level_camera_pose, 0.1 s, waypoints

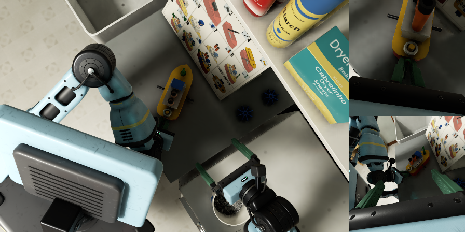R 115 752 -45, -51 60 62, 83 16 53, 110. L -42 1020 60, 21 81 55, 93 0 -36, 15. Base. Camera 1069, 0 100 8, 100 0 0
R529688239449560562583516553110 L489755265521581555593500464015 B500500500

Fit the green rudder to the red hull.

L490755265522581555593500463007
